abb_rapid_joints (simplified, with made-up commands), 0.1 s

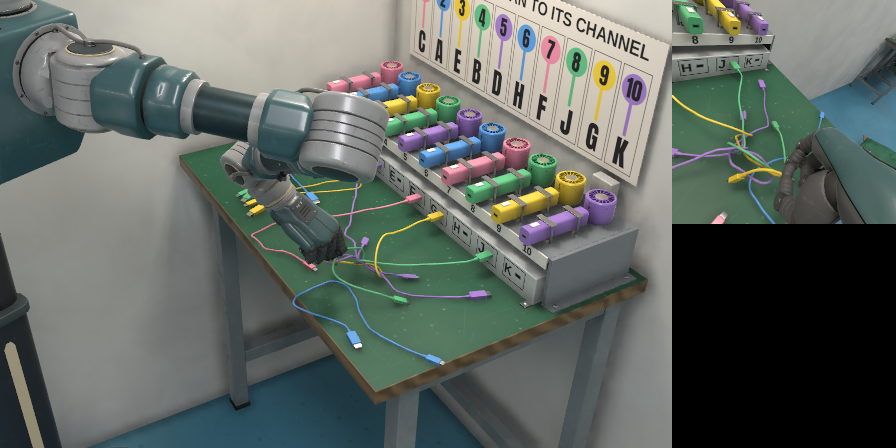R joints 84 68 -128 133 -148 89 -13, 367 -294 78, 23 10 -97, 17 -98 -7, 0, tips 18 46 104, 19 55 106, 7 45 63, -10 43 56, -22 42 51. Torso joints 758. Base. Camera -485 -1045 892, 64 54 -55, 65 -76 0
MoveAbsJ [84.4,67.8,-128.1,133.4,-148.3,89.3,-12.9], v10, fine, tool0;
g_MoveTo 0.0;
Set_thumb [18.4,45.7,104.1];
Set_index [19.3,54.6,106.3];
Set_middle [6.6,44.6,63.0];
Set_ring [-10.0,43.1,55.8];
Set_little [-21.8,41.6,51.1];
Set_torso [758.3];
Set_base [0.0,0.0,0.0];

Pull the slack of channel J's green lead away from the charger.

MoveAbsJ [82.2,70.1,-125.2,133.4,-149.1,89.3,-14.2], v150, fine, tool0;
Set_thumb [20.5,61.4,92.9];
Set_index [22.2,38.9,95.8];
Set_middle [6.6,44.7,63.1];
Set_ring [-10.4,42.7,55.8];
Set_little [-21.4,41.3,51.4];
Set_torso [760.1];
Set_base [-0.2,-0.1,0.0];
